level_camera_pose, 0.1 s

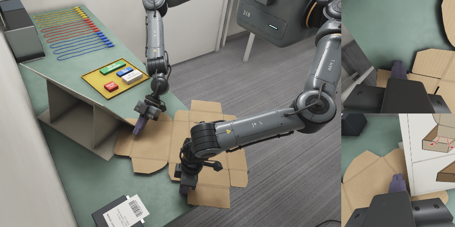R -113 762 664, -43 66 -62, -82 0 57, 0. L 69 788 426, -12 99 -8, 9 10 99, 0. Base. Camera 1622, 2 70 71, 100 -3 0
R472691416457566438418500557000 L517697356488599492509510599000 B500500500

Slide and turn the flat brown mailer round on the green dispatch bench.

R472691417456565438418499557005 L518697356489599491509510599000
